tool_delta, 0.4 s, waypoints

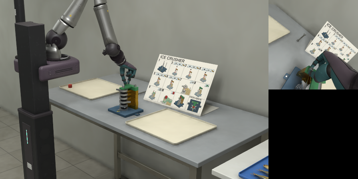R -41 652 2239, 0 100 0, 74 0 68, 1, tips 18 35 124, 16 57 125, 6 45 63, -10 42 56, -22 42 51. Base. Camera 813, 0 30 95, 100 0 0

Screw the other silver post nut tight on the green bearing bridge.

R502500500501499574499t502514495i502487495m500500501r500502499l500500500 B500500500
